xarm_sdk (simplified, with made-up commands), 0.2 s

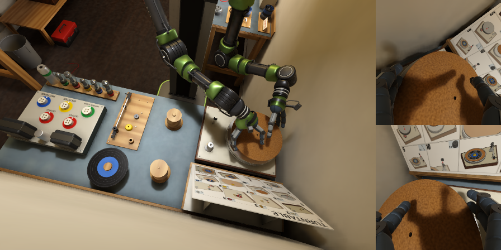R 570 388 175, 57 39 -72, 32 -92 -25, 100, tips 0 -59 145, 12 58 147, -12 58 146. L 476 503 189, 67 27 -69, 67 -61 42, 125, tips 0 71 145, 12 -70 147, -12 -71 147. Base. Camera 862 110 889, -41 0 -91, -19 98 9
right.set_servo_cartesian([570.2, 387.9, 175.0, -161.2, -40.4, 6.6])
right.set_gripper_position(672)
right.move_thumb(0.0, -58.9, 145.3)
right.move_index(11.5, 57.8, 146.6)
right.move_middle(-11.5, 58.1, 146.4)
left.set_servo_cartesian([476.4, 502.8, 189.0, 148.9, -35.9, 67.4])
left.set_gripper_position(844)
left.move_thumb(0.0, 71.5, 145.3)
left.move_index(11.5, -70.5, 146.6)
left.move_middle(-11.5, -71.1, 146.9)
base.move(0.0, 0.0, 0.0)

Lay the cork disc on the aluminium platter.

right.set_servo_cartesian([567.6, 390.0, 172.2, -160.5, -39.9, 6.2])
right.set_gripper_position(574)
right.move_thumb(0.0, -59.1, 145.3)
right.move_index(11.5, 58.1, 146.5)
right.move_middle(-11.5, 47.6, 147.5)
left.set_servo_cartesian([475.7, 502.2, 186.7, 148.7, -35.7, 67.7])
left.set_gripper_position(740)
left.move_thumb(0.0, 71.4, 145.4)
left.move_index(11.5, -70.8, 146.5)
left.move_middle(-11.5, -59.4, 150.4)
base.move(0.0, 0.1, 0.0)
